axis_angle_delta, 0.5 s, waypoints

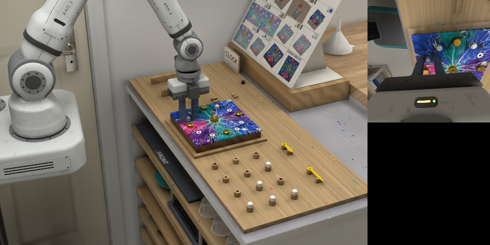R 482 18 61, -1 0 -100, 99 16 -1, 25. Base. Camera 115 -1494 952, 20 84 -51, 97 -24 -2

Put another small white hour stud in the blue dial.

position: 1.4 -2.6 2.7; rotation: -0.33 -0.94 0.05 0.1
base: 0.0 0.0 0.0
